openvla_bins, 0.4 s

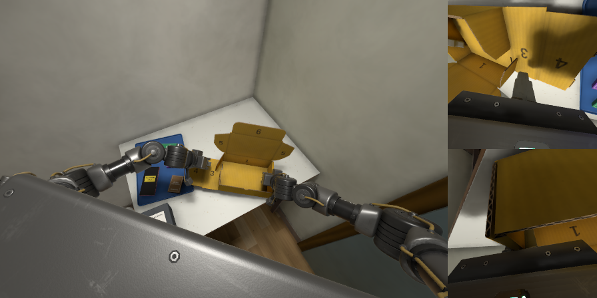R 212 123 868, -2 -7 100, -99 -16 -3, 9. L -70 66 838, 47 18 87, -86 -14 49, 0. Base. Head 18 56. Camera 826, 0 -56 -83

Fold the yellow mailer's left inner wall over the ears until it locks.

144 132 132 126 132 137 0 86 119 137 120 123 114 1 128 128 128 128 128
